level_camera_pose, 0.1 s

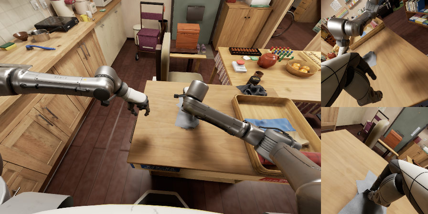R 147 587 509, 0 100 0, 6 0 100, 0, tips 17 40 134, 18 54 135, 7 48 68, -11 46 60. L -96 515 376, 0 100 0, -100 0 0, 18, tips 15 -27 134, 16 -75 136, 7 -46 80, -11 -44 71. Base. Camera 637, 0 78 63, 100 0 0
R537647377500600500506500600000t500500500i500500500m500500500r500500500 L476629344500600500400500500018t500500500i500500500m500500500r500500500 B500500500

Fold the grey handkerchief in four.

R537648377500600500506500600000t505538481i508463477
